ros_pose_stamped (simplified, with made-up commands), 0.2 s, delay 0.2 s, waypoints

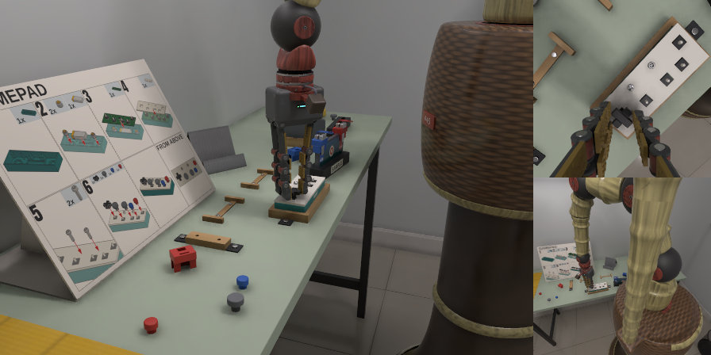R 488 115 60, -1 0 -100, -93 -35 1, 27. Base. Camera 587 939 382, -6 -94 -35, -100 6 0
pose: {position: {x: 0.4882, y: 0.1152, z: 0.0602}, orientation: {x: 0.823, y: -0.568, z: -0.002, w: 0.003}}
gripper: {position: 0.0269}
base: {forward: 0.0000, left: 0.0000, turn_left: 0.000}

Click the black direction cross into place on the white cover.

pose: {position: {x: 0.4882, y: 0.1152, z: 0.0642}, orientation: {x: 0.821, y: -0.571, z: 0.000, w: 0.006}}
gripper: {position: 0.0319}
base: {forward: -0.0004, left: -0.0007, turn_left: 0.000}
